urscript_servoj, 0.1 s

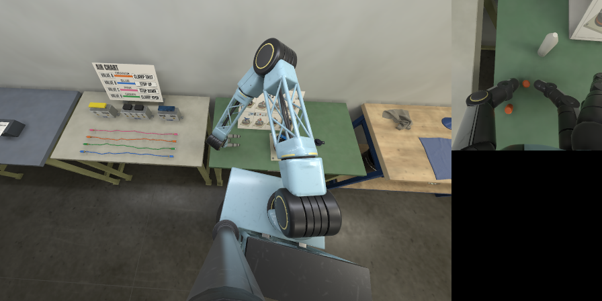R joints -16 76 34 121 48 -59 56, 483 363 45, 47 2 -88, 15 -99 5, 28, tips 0 -27 175, 30 125 157, 0 25 178, -30 124 157. Torso joints 844. Camera -4 217 1071, 37 9 -92, 23 -97 0
servoj([-0.2860, 1.3191, 0.5973, 2.1161, 0.8379, -1.0253, 0.9832])
rq_move(207)
set_thumb([0.000, -0.027, 0.175])
set_index([0.030, 0.125, 0.157])
set_middle([0.000, 0.025, 0.178])
set_ring([-0.030, 0.124, 0.157])
set_torso([0.844])

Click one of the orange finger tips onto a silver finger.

servoj([-0.2839, 1.3252, 0.5939, 2.1080, 0.8385, -1.0159, 0.9766])
